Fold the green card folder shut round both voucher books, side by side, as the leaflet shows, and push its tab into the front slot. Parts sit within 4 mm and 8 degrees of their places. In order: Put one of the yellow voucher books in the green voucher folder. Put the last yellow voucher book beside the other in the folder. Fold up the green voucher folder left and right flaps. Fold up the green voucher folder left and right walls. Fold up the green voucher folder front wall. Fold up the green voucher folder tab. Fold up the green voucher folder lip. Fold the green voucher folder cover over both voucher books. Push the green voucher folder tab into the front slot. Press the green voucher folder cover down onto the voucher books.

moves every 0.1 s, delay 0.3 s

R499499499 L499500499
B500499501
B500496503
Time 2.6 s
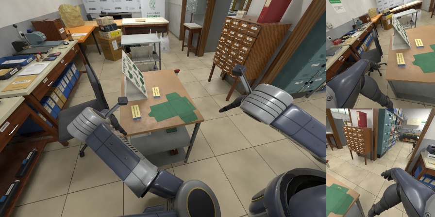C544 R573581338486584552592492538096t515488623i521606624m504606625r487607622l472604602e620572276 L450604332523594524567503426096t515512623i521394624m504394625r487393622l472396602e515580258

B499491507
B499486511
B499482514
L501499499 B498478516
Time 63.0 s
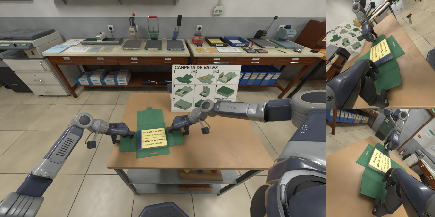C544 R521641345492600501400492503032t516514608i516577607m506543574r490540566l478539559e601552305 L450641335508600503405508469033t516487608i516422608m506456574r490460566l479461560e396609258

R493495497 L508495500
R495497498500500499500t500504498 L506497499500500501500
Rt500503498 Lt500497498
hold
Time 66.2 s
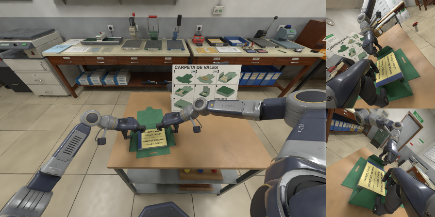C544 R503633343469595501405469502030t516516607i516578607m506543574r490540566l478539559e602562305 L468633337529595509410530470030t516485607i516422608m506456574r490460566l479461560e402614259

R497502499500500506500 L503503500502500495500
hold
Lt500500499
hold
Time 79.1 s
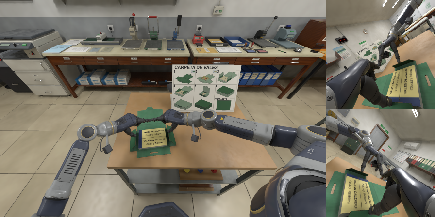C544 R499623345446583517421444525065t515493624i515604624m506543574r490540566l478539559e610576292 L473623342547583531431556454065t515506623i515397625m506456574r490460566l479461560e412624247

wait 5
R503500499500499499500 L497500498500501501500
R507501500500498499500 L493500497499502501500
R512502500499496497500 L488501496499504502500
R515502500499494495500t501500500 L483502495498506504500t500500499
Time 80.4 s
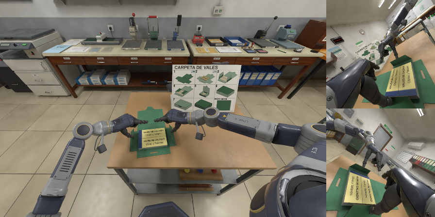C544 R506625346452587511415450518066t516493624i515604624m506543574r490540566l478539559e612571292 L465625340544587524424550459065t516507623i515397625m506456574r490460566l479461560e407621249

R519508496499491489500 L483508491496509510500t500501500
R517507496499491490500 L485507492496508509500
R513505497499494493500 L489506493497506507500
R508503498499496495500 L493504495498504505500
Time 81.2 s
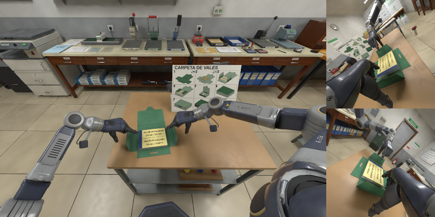C544 R520631343472596500404472500069t515490624i515604624m506543574r490540566l478539559e609559297 L453631334527596508408528473069t515510624i515397625m506456574r490460566l479461560e397611255

hold
L500500500
Lt500501500i500498500
Li500498499
Lt500502499i500498499
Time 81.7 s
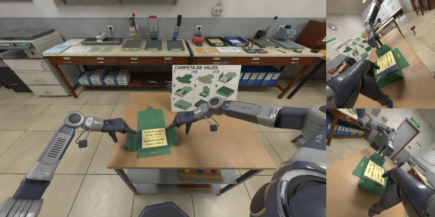C544 R520631343472596500404472500069t515490624i515604624m506543574r490540566l478539559e609559297 L453631334527596508408528473069t515510624i515397625m506456574r490460566l479461560e397611255

hold
Lt500501500
hold
hold
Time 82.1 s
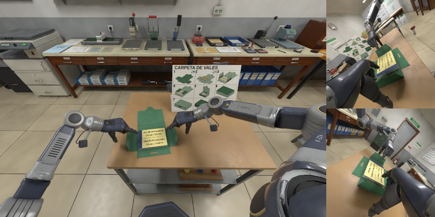C544 R520631343472596500404472500069t515490624i515604624m506543574r490540566l478539559e609559297 L453631334527596508408528473071t515512623i515395624m506456574r490460566l479461560e397611255

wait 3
Rt500499500i500501500
Rt500498500
Ri500502499
hold
hold
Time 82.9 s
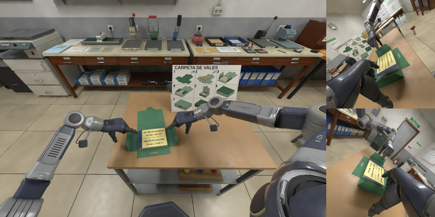C544 R520631343472596500404472500070t515489624i515604624m506543574r490540566l478539559e609559297 L453631334527596508408528473072t515512623i515395624m506456574r490460566l479461560e397611255

Ri500503499
hold
hold
hold
hold
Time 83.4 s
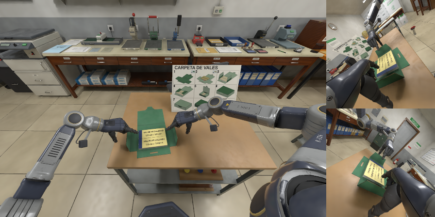C544 R520631343472596500404472500070t516488623i515603625m506543574r490540566l478539559e609559297 L453631334527596508408528473072t515512623i515395624m506456574r490460566l479461560e397611255

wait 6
R498500499500500497500t500511501i500495501 L501500499499500503500t500491501i500511502
R497501499500500495500 L503501499499500505500
R496501499501500493500i500495501 L504501500499500506500t500492501i500509501
R495501499501500492500t499507500 L505501500498500507500t500494500i500506500
R496500499500500494500t499507501 L504501500498500506500t500494500i500505500
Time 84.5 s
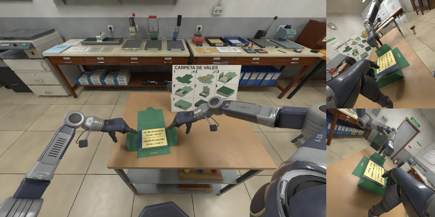C544 R519631343475597499403475500062t516494624i515599626m506543574r490540566l478539559e608557299 L453631334524597507407525473063t515507624i515401625m506456574r490460566l479461560e397610256

R498500499500500496500t500507500i500504498 L503500499499500505500t500495500i500505500
R499500499t500506500 L502500499t500494500i500505500
R500499499500500499500t500504500 Lt500494500i500505500
Rt500505500i500509498 Lt500495500i500505500
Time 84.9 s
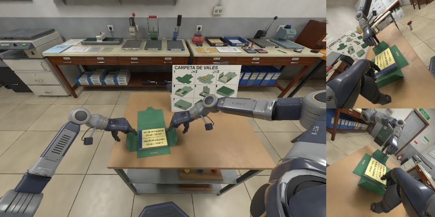C544 R518632343485599500401485500048t515505624i515593627m506543574r490540566l478539559e604551302 L455632334514599504405514472049t515498624i515411625m506456574r490460566l479461560e396608260

Lt500495500i500505500
R500500499t500504500 Lt500495500i500505500
Rt500503500 Lt500496500i500505500
Rt500503500 Lt500496500i500505500
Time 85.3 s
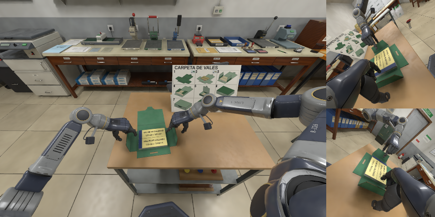C544 R518632343486599500401486500045t515511624i515599626m506543574r490540566l478539559e604550302 L455632334513599504405514472040t515491624i515417625m506456574r490460566l479461560e396608260

Rt500503500 Lt500496500i500505500
Lt500496500i500505500
Rt500502500 Lt500496500i500505500
Rt500502500 Lt500496500i500505500
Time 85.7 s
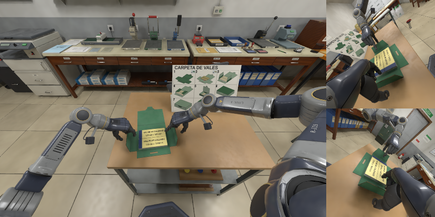C544 R518632343486599500401486500044t515514624i515601625m506543574r490540566l478539559e604550302 L455632334513599504405514472032t515487624i515423625m506456574r490460566l479461560e396608260

Rt500498500i500499500 Lt500496500i500505500
Rt500502500i500495501m500500499r500500499l501500499 Lt500496500i500505500
Rt500501500i500498500m500501500r500500501l501500500 Lt500496500i500505500
Ri500501499m500500501r500500501 Lt500496500i500505500
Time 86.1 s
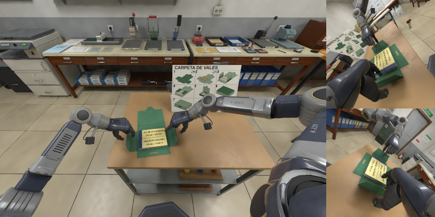C544 R518632343486599500401486500041t515516624i515601625m506543574r490540566l478539559e604550302 L455632334513599504405514472025t515482624i515429625m506456574r490460566l479461560e396608260

Rt500501500m500500501 Lt500496500i500505500
Lt500496500i500505500
Rt500501500 Lt500495500i500505500
Rt500502500i499504498 Lt500495500i500505500
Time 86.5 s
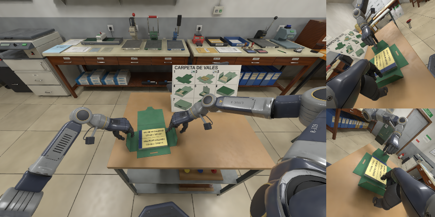C544 R518632343486599500401486500037t515517624i516593627m506544575r490540566l479539559e604550302 L455632334513599504405514472017t515477624i516435626m506456574r490460566l479461560e396608260

Ri500509498 Lt499495500i500506500
Rt500502500i500509498 Lt500495500i501506500
Rt500500499i500503499m500500499r500500499 Lt500495500i501506500
Rt501504499i500494501m500500497r500500497l500500498 Lt500495500i501506500
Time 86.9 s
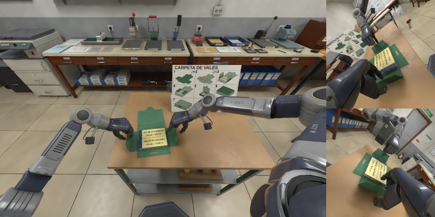C544 R518632343486599500401486500035t515518624i515593627m506544575r490540567l479539559e604550302 L455632334513599504405514472008t515472624i516441626m506456574r490460566l479461560e396608260

Rt500501500i500496500m500500499r500500499l499500500 Lt500495500
Ri500498499m500500501r500500501l500500501 Lt500495500
Ri499499499 Lt500495500
Ri500497500 Lt500496499i500504499m500500499r500500499
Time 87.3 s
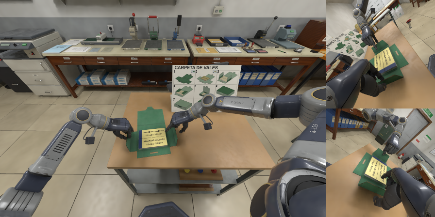C544 R518632343486599500401486500033t516521624i515595626m506544573r490540565l479539558e604550302 L455632334513599504405514472000t515465624i517449626m506456574r490460566l479461560e396608260

Rt500501500i500495500 Lt500492497i501509497m500500497r500500497l500499498
Rt500497500 Lt501489496i502513495l500500497
Rt500496500i500496500 Lm500500497r500500497l501500497
Ri500495500 Lt501488496i502512495m500500497r500500497l501500497
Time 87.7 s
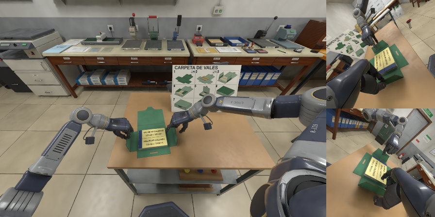C544 R518632343486599500401486500033t515520624i515593626m506544574r490540566l479539560e604550302 L455632334513599504405514472000t515463625i517450625m506456574r490460566l479461560e396608260

Rt500497500 Lt501487496m500500497r500500497
Ri500496500 Lm500500497r500500497l500500498
Ri500495500 Lm500500497r500500497l500500498
Rt500499500i500495500
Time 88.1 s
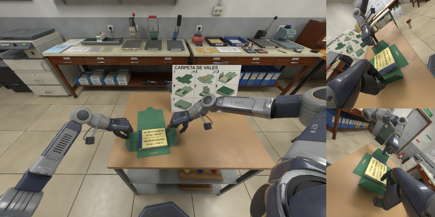C544 R518632343486599500401486500033t515516624i515586625m506544574r490540566l479539560e604550302 L455632334513599504405514472000t515463624i517451625m506456569r490460561l479461555e396608260

Rt500499500i500495500 Lm500500497r500499498l500499498
Ri500495500
Ri500495500
Ri500495500 Lm500499498r500499498l500499499
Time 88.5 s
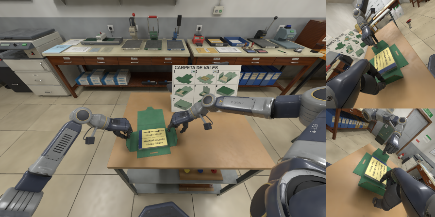C544 R518632343486599500401486500032t515515624i515581626m506544574r490540566l479539560e604550302 L455632334513599504405514472000t515463624i517451625m506456566r490460559l479461553e396608260

Ri500495500
Ri500495500
Ri500495500 Lr499498499l500499499
Ri500495500
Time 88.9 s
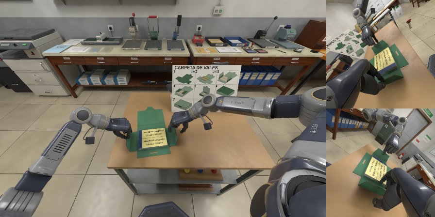C544 R518632343486599500401486500030t515515624i515575626m506544574r490540566l479539560e604550302 L455632334513599504405514472000t515463624i517451625m506456563r490459557l478459552e396608260

Ri500495500
Ri500494500
Ri500494500
Ri500494500
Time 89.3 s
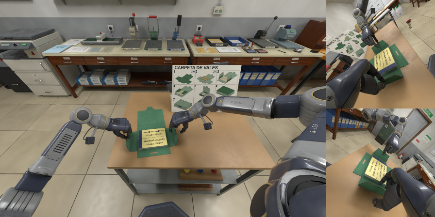C544 R518632343486599500401486500027t515515624i516569626m506544574r490540566l479539560e604550302 L455632334513599504405514472000t515463624i517451625m506455563r490457556l478458551e396608260

Ri500494500
Ri500494500
Ri501494500
Ri501494499
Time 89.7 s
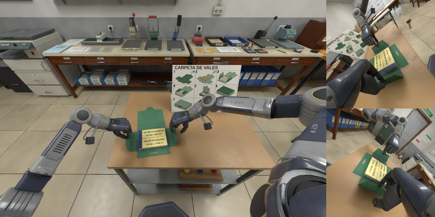C544 R518632343486599500401486500023t515515624i516561626m506544574r490540566l479539560e604550302 L455632334513599504405514472000t515463624i517451625m506455563r490457556l478458551e396608260

Rt500503500i501494499
Rt500510500i501493498m500500499r500500499l500500499
Rt500505500i500498500m501500500r499500500l500500499
Rt500507500m500500501l501500500
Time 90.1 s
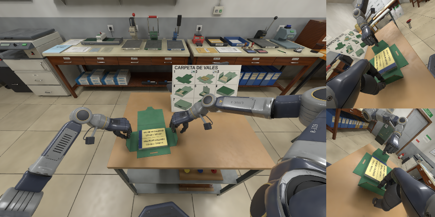C544 R518632343486599500401486500019t515515624i517554625m506544574r490540566l479539560e604550302 L455632334513599504405514472000t515463624i517451625m506455563r490457556l478458551e396608260

Rt500506500i500501501m500500501l500500501
Rt500506500
Rt500506500r501500500
Rt500506500
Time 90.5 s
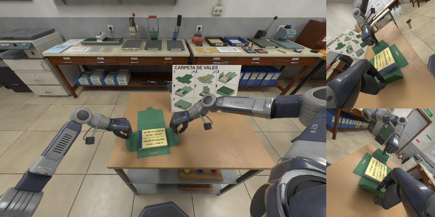C544 R518632343486599500401486500010t515523624i517551625m506544575r490540566l479539559e604550302 L455632334513599504405514472000t515463624i517451625m506455563r490457556l478458551e396608260

Rt500506500
Rt500505500
Rt500505500
Rt500505500
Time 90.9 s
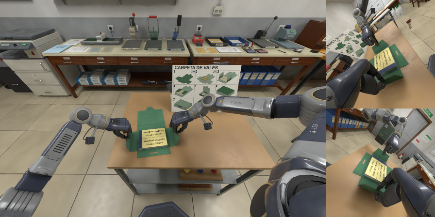C544 R518632343486599500401486500001t515532624i517551626m506544575r490540566l479539560e604550302 L455632334513599504405514472000t515463624i517451625m506455563r490457556l478458551e396608260

Rt500505500
Rt500503499i500496499m500500499
Rt501509497i502488496m500500497r500500498l500500498
Rt501516494i503481492r500500497l501500497
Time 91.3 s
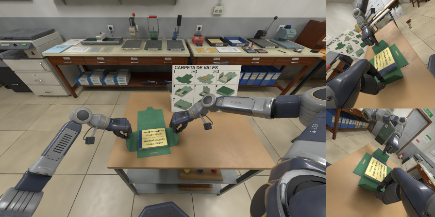C544 R518632343486599500401486500000t515536625i517552626m506544575r490540566l479539560e604550302 L455632334513599504405514472000t515463624i517451625m506455563r490457556l478458551e396608260

Rt502519493i504480491m500500497
Rt502520492i503480490m500500497r500500497l501501497
Rm500500497r500500497e502510499
Rm500500497l500500498e505519497
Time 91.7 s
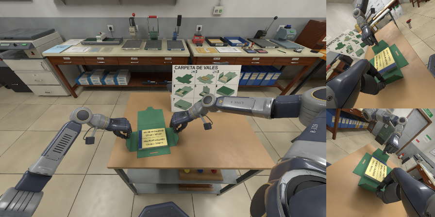C544 R518632343486599500401486500000t515537624i518549625m506544572r491540564l479539558e604550302 L455632334513599504405514472000t515463624i517451625m506455563r490457556l478458551e396608260

R500499498t502520492m500500497r499500497l500500498e507521495
Re506522496 Lt502488496
R499499499500500499500m500500497r500501497l500501498e502516498 L501499499500500501500
R497498499500500497500e498507503 L503498499499500502500e498493506
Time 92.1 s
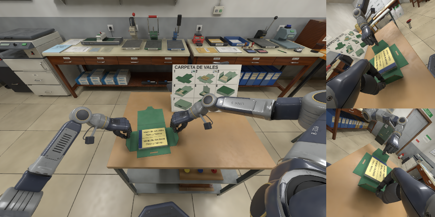C544 R518632343486599500401486500000t515538624i517549625m506544568r490540560l479540555e606556301 L455632334513599504405514472000t515463624i517451625m506455563r490457556l478458551e396607260

R493497499500500495500m500500497r500501498l500501498 L507497500498500505500
R489496498500500492500 L510496501498500508500
R487494498501500490500 L513494501498500510500
R486492498501500489500m500501499r500501499l500501499 L514493502497500510500
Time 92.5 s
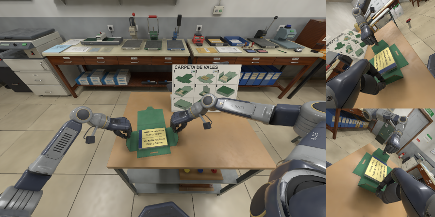C544 R517632343490600500400490500000t515538624i517549625m506544564r490541558l479541552e605559301 L456632334509600503404510472000t515463624i517451625m506455563r490457556l478458551e395605262

R486493497500500490500 L514493501497500510500
R486493497500499491500 L514493501497500509500
R486494497500500491500 L514494501498500508500
R485494497500500493500 L514495501499500506500
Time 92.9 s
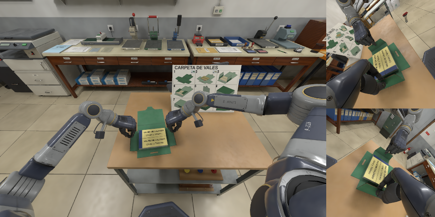C545 R511629342506600500400506500000t515538624i517549625m506545563r490542556l478542551e596547309 L462629335494600498404493472000t515463624i517451625m506455563r490457556l478458551e396598272

R487496497500500495500 L513496500499500505500
R490497497500500497500 L510497500499500503500
R494498498 L507499500
R497500499500500500500t504519493r499501499 L503500499500500500500
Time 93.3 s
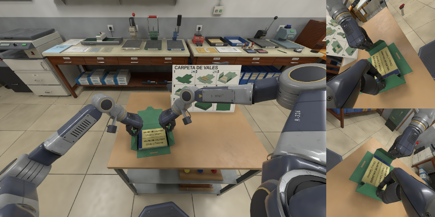C544 R506627342518598500402518500000t514538624i517550625m506545563r490542556l478542551e585539313 L467627336483598495406482472000t514463625i517451625m506455563r490457556l478458551e399593281

R499500499 L501500499t503486496i502511496
hold
hold
hold
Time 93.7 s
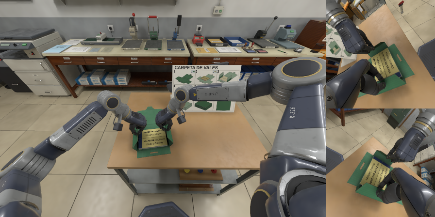C544 R505627342520598500402520500000t515538624i517550625m506545563r490543556l478542551e583538314 L468627336481598495406480472000t514464625i517450625m506455563r490457556l478458551e400592282

Rt502510497i502490496 Lt502493498i501506498
R501500499500500502500t500501500i500499500 L498500498500501498500t500499500i500499500
R503499499500500503500t500498500i500501500 L496499498500500497500t500501500
R505498500500500504500t500497500i499502500 L496498498501500497500t500502500i499497501
R507498500500500505500t500497499i499503499 L495497498502500496500t500502499i499495501
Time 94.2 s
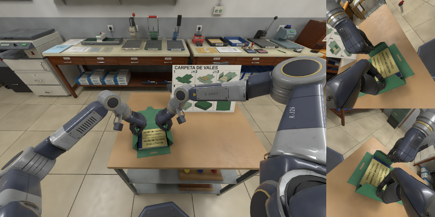C544 R505627342519598500402519500000t515538624i518550625m506545563r490543556l478542551e584538314 L468627336481598495406481473000t515465625i518450625m506455563r490457556l478458551e400592282

R508497500500500506500t500494499i498513500m500499503r500499502l500499501 L493497498502499494500t501506499i498484502m500501503r500501502l500501501e492505488
R511497500500501510500t500485500i498522499m500499507r500498506l501497503 L489498498503498490500t501513499i498478501m500500506r501503503l501503503
R512498500500501513500t501479500i499526500m500499507r500499504l500499504 L487498497504498487500t501520500i499475500m500500506r500502506l500501504
R513499501500502515500t501475500i500526500m500500504r500499503l500500504 L488498497504498486500t500524500i499477498m500500503r500501504l501501503
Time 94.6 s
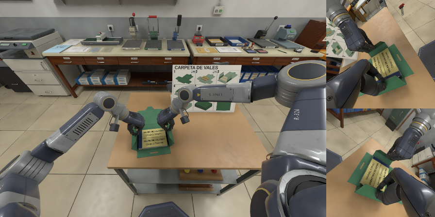C544 R507626342513599500401513500000t514533624i517552625m506545563r490543556l478542551e590541311 L466626336487599497405487472001t514468625i517448626m506455563r490457556l478458551e398594278

R512500502500503516500t501475500i500525500m500500505r500499505l501499504 L489500498505498485500t500525500i500475498m500500502l501501506
R509501503501503516500t500477499i500522500l501499504 L490501501506497484500t500524499i500475499m500501505r500500502
R507501504501503516500t500487499i500515499r500500504l501499503 L492501502505497485500t500514499i500482499r500500502
R505502504501503517500 L494501502505497485500t500505499r500500502
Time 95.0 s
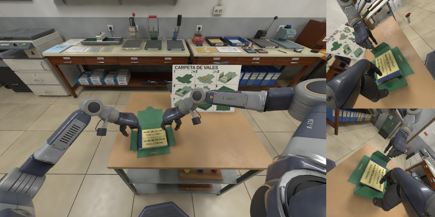C544 R511625343493600500400493503041t515508624i515584625m506544570r490541561l478540555e604554303 L462625335507600502405507469040t515492625i515419626m506456569r490460561l478460555e396604265

R504502504501503517500t500499500 L495503502506497485500r500500502
R504503503502504516500 L495503502506496485500r500500502e512519480
R503504502502504516500 L496504501506496485500r500500502e514518480
R502504500502504516500 L497505499506496485500e518519480
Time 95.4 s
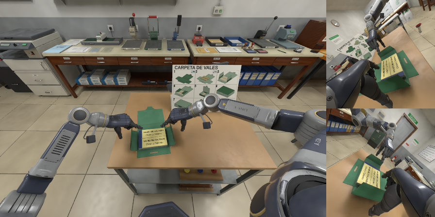C544 R513626345468595503406467507066t515491623i515600625m506543574r490540566l479539559e611572293 L459626337530595512412532466068t515510624i515398625m506457574r490460564l479461559e400614255

R502505499502505515500 L498505498507496485500
R502505499502505515500 L498505499507495486500
R502505498502504514500 L499505499506496488500
R501504499502503510500 L499504498504497491500
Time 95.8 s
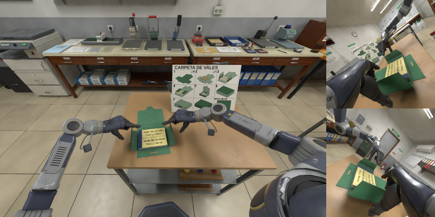C544 R513627346446584508417445512067t515490624i515600626m506543574r490540566l479539559e611590282 L459627338550584523424555466067t515510624i515398625m506457574r490460566l479461559e408622246

R500503499501502506500 L499503498502498494500
R500501499500501503500 L499501499501499497500
R500500499500500501500
hold
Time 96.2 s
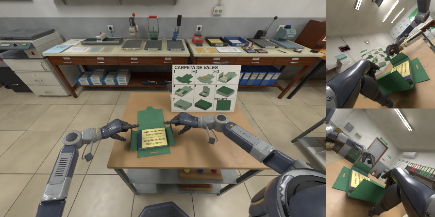C544 R514629346432572514429431514067t515490624i515600626m506543574r490540566l479539559e608602274 L458629338561572533436569466067t515510624i515398625m506457574r490460566l479461559e415627241

hold
R496501498 L505501500500500499500
R491502498500500501500 L509502500501500499500
R486502497 L512503500501500499500
